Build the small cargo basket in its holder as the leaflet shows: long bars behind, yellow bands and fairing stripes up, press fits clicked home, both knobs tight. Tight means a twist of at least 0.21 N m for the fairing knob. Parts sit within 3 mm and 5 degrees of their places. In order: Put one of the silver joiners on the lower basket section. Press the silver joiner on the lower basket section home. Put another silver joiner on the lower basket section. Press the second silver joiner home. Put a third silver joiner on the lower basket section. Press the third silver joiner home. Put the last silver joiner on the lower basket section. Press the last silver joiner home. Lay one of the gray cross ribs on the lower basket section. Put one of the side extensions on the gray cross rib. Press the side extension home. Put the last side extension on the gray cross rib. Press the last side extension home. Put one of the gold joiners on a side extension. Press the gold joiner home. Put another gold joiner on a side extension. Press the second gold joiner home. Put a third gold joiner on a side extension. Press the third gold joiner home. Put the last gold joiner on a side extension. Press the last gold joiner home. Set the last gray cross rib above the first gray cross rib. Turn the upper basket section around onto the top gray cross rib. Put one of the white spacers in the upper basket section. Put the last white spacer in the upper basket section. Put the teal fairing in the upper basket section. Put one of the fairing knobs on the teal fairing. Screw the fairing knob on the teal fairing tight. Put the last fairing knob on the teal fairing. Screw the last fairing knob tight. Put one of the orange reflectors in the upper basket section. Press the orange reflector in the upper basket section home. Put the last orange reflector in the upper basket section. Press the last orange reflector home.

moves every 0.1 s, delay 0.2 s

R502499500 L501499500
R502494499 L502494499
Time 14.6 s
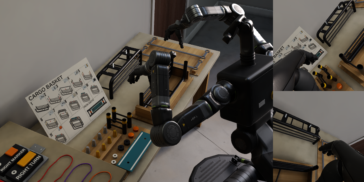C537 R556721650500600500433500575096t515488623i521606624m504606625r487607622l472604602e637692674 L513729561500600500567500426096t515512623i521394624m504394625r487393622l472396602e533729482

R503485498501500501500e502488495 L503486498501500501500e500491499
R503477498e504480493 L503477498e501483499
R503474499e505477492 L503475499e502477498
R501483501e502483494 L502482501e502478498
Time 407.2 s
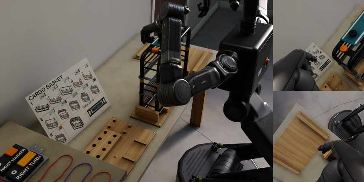C537 R592699717430561537554579471096t515488623i524605624m506606625r490540566l479539560e680675712 L522678563500600501567501425071t515512623i515396624m507456574r490460566l478460559e538683486

hold
hold
hold
hold
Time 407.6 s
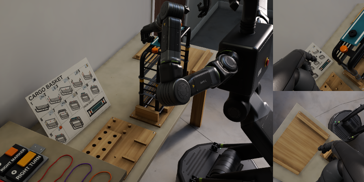C537 R592699717430561537554579471096t515488623i524605624m506606625r490540566l479539560e680675712 L523678563500600500567500425071t515512623i515396624m507456574r490460566l478460559e537682486

hold
hold
hold
hold
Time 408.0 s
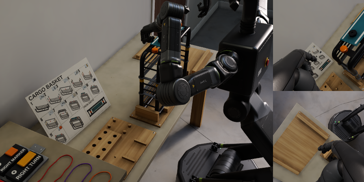C537 R592699717430561537554579471096t515488623i524605624m506606625r490540566l479539560e680675712 L522678563500600500567500426071t515512623i515396624m507456574r490460566l478460559e537682486

done
